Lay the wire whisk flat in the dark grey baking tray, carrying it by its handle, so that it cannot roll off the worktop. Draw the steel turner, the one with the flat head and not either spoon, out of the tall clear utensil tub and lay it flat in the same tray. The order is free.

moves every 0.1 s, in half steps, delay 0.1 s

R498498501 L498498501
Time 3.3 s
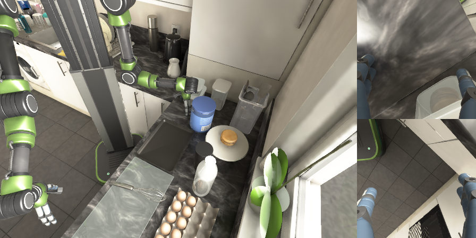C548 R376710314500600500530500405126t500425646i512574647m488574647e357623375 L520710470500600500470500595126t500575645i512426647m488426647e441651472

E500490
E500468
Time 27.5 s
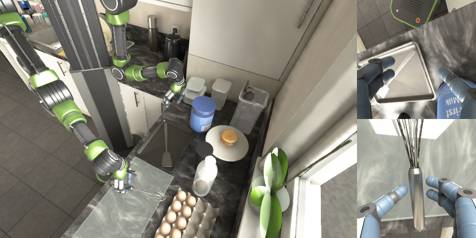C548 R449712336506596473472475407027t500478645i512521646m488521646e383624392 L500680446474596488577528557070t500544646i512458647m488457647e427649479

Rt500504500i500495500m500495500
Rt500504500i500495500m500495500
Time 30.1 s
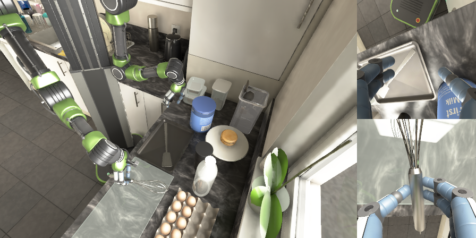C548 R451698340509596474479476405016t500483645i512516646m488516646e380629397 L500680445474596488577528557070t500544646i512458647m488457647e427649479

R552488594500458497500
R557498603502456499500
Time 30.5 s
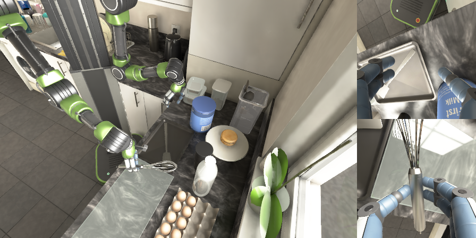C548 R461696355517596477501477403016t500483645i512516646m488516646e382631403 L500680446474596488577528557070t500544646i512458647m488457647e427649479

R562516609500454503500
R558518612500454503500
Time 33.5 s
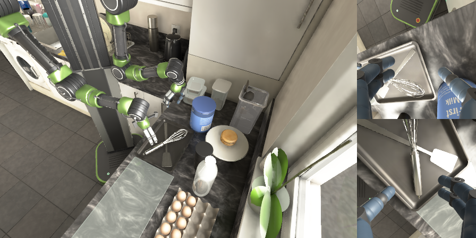C548 R471691393529594484548471417069t500456645i512542646m488542646e382637420 L500680446474596488577528557070t500544646i512458647m488457647e427649479

R434430503489514473500
R448444502491510479500
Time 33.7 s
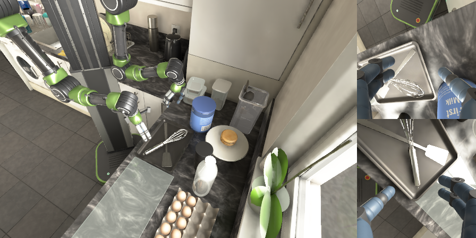C548 R463683393538590479539463416069t500456645i512542646m488542646e369644424 L500680446474596488577528557070t500544646i512458647m488457647e427649479

R468464502495506486500
hold
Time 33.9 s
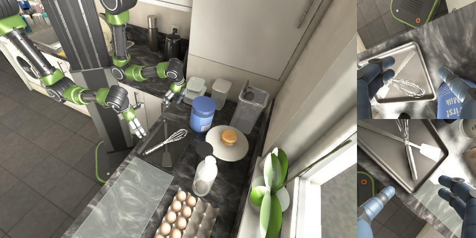C548 R460679393542588476536460416069t500456645i512543646m488542646e366645425 L500680446474596488577528557070t500544646i512458647m488457647e428649479

hold
hold
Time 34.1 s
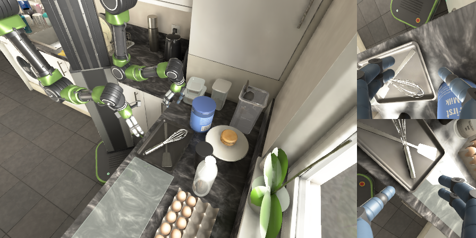C548 R458677393544586475533458416069t500456645i512543646m488542646e364646426 L500680446474596488577528557070t500544646i512458647m488457647e428649479

hold
hold
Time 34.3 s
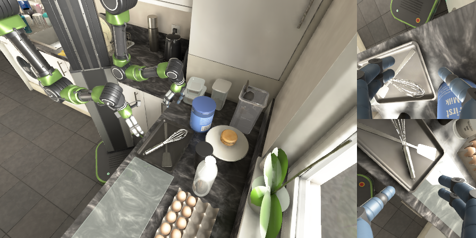C548 R458677393544586474533458416069t500456645i512543646m488542646e364646426 L501680445474596488577528557070t500544646i512458647m488457647e428649479

hold
hold
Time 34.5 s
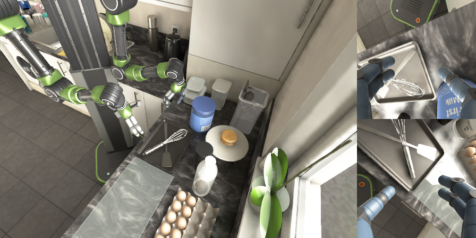C548 R458677393544586474533458416069t500456645i512543646m488542646e364646426 L500680446474596488577528557070t500544646i512458647m488457647e428649479

hold
hold
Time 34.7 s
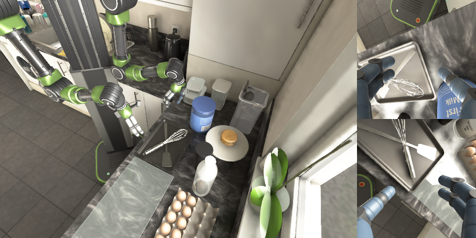C548 R458677393544586474533458416069t500456645i512543646m488542646e364646426 L500680446474596488577528557070t500544646i512458647m488457647e428649479

hold
hold
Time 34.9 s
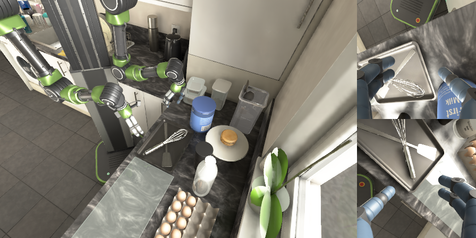C548 R458677393544586474533458416069t500456645i512543646m488542646e364646426 L500680446474596488577528557070t500544646i512458647m488457647e428649479

R496498501
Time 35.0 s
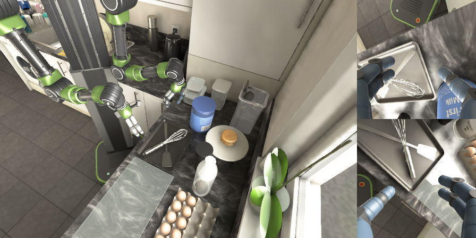C548 R458677393544586474533458416069t500456645i512543646m488542646e364646426 L500680446474596488577528557070t500544646i512458647m488457647e428649479

done
